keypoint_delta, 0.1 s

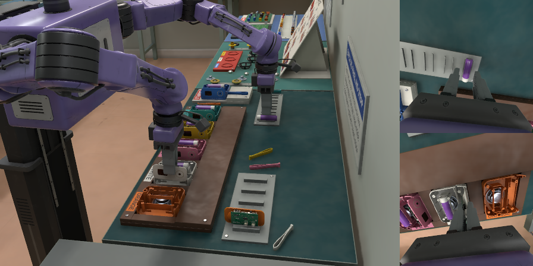R -108 555 943, -6 100 1, -21 0 -98, 10. L 176 570 1304, 0 100 0, -21 0 -98, 33. Base. Camera 618, -3 44 90, 100 6 0

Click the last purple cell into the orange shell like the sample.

R498504500506500489510500509 L500500500 B500500500
